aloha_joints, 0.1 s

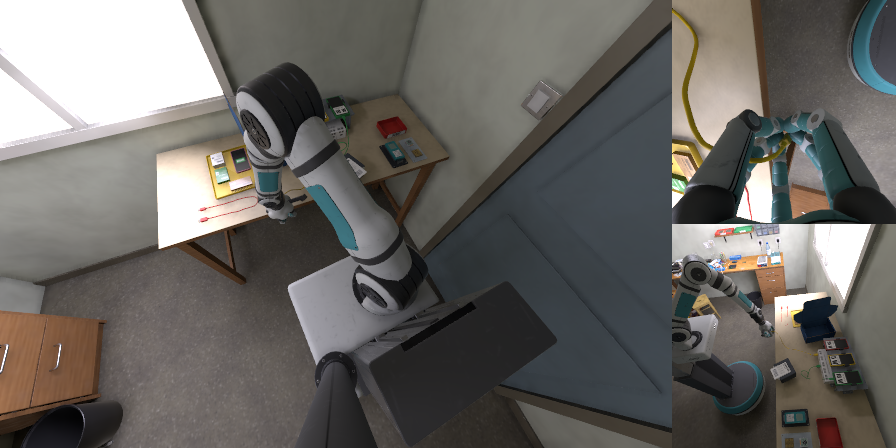R joints -22 40 120 -52 14 -47, 527 141 870, 25 -10 -96, -45 87 -21, 11, tips 0 -11 144, 12 -4 142, 9 8 146, -15 9 146, -8 -2 143. Torso joints 766. Base. Camera 0 160 1692, 41 -21 -89, -44 -90 0
[-0.387, 0.695, 2.091, -0.902, 0.238, -0.816, 0.07, 0.000, -0.011, 0.144, 0.012, -0.004, 0.142, 0.009, 0.008, 0.146, -0.015, 0.009, 0.146, -0.008, -0.002, 0.143, 0.766, 0.000, 0.000, 0.000]

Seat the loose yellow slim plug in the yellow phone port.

[-0.414, 0.717, 2.114, -1.328, 0.233, -0.392, 0.00, 0.000, -0.014, 0.145, 0.015, -0.004, 0.144, 0.003, 0.009, 0.145, -0.007, 0.010, 0.144, -0.012, -0.004, 0.144, 0.766, 0.000, 0.000, 0.000]
